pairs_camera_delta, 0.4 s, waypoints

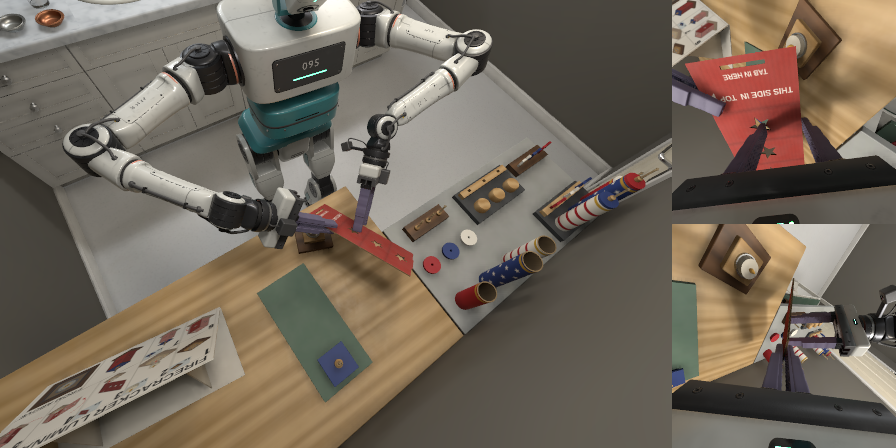R -15 7 758, 76 13 63, 43 -83 -35, 6. L 68 -1 839, -19 93 31, 28 -25 93, 65. Base. Camera 1762, 10 -41 -91

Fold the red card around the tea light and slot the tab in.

R: position x=+0 y=+0 z=+0 grip=-6 | L: position x=+0 y=+0 z=+0 grip=+15
